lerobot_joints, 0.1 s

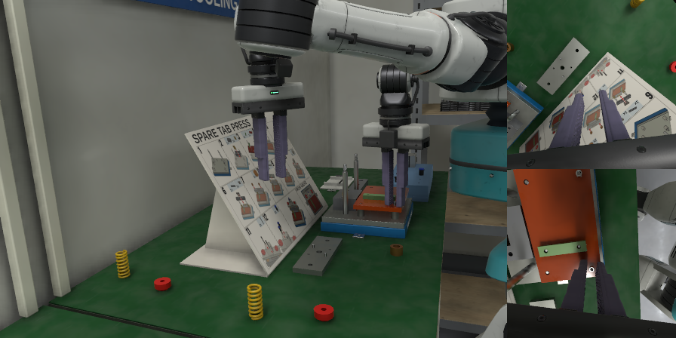R joints 92 -3 -99 110 -91 81 -166, 261 72 77, 0 -1 -100, -99 -16 0, 15. L joints 128 75 -120 122 101 -91 30, 361 340 178, 0 0 -100, 25 97 0, 26. Torso joints 333. Base. Camera -244 907 370, 74 -64 -22, -66 -75 -6
{"right_j1.pos": 91.8, "right_j2.pos": -2.8, "right_j3.pos": -99.1, "right_j4.pos": 110.2, "right_j5.pos": -91.3, "right_j6.pos": 81.0, "right_j7.pos": -166.0, "right_grip.pos": 12, "left_j1.pos": 127.9, "left_j2.pos": 75.1, "left_j3.pos": -120.4, "left_j4.pos": 121.8, "left_j5.pos": 101.2, "left_j6.pos": -90.6, "left_j7.pos": 29.6, "left_grip.pos": 20, "t1.pos": 333.1, "forward.pos": 0.0, "left.pos": 0.0, "turn_left.pos": 0.0}

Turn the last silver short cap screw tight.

{"right_j1.pos": 91.8, "right_j2.pos": -2.8, "right_j3.pos": -99.2, "right_j4.pos": 110.2, "right_j5.pos": -91.3, "right_j6.pos": 81.0, "right_j7.pos": -166.0, "right_grip.pos": 0, "left_j1.pos": 127.9, "left_j2.pos": 75.1, "left_j3.pos": -120.4, "left_j4.pos": 121.8, "left_j5.pos": 101.2, "left_j6.pos": -90.6, "left_j7.pos": 29.6, "left_grip.pos": 20, "t1.pos": 333.1, "forward.pos": 0.0, "left.pos": -0.1, "turn_left.pos": 0.0}
